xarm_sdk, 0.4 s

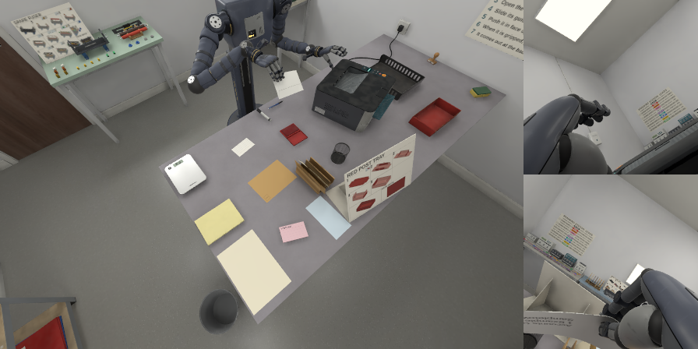R 540 -132 386, 68 18 -71, 71 11 70, 0, tips 14 40 126, 22 51 126, 4 50 126, -12 47 122, -27 48 110. L 474 366 222, 91 16 -38, -37 -6 -93, 96, tips 15 12 123, 21 -106 124, 4 -106 126, -12 -107 122, -28 -104 102. Base. Camera 1263 -717 1084, -42 25 -87, 57 82 -4
right.set_servo_cartesian([539.6, -132.4, 385.8, 135.7, -3.2, 102.0])
right.set_gripper_position(0)
right.move_thumb(13.9, 39.7, 125.5)
right.move_index(21.7, 51.0, 125.8)
right.move_middle(3.9, 50.4, 125.7)
right.move_ring(-12.4, 46.7, 121.8)
right.move_little(-27.2, 48.5, 109.5)
left.set_servo_cartesian([473.6, 365.7, 221.6, -112.1, 0.1, -80.0])
left.set_gripper_position(850)
left.move_thumb(14.7, 11.7, 123.1)
left.move_index(20.9, -105.7, 124.2)
left.move_middle(4.0, -106.2, 125.5)
left.move_ring(-12.2, -106.9, 121.8)
left.move_little(-28.3, -104.0, 102.4)
base.move(0.0, 0.0, 0.0)

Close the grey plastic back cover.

right.set_servo_cartesian([539.5, -132.5, 385.8, 135.7, -3.2, 102.0])
right.move_thumb(15.3, 46.1, 124.1)
right.move_index(21.1, 47.0, 125.1)
right.move_middle(4.1, 48.9, 125.1)
right.move_little(-27.1, 48.5, 109.5)
left.set_servo_cartesian([446.8, 353.7, 235.7, -113.2, 0.1, -80.5])
left.move_thumb(14.4, 11.2, 123.7)
left.move_index(21.4, -106.3, 123.6)
left.move_middle(3.9, -105.9, 125.5)
left.move_little(-28.3, -104.1, 102.3)
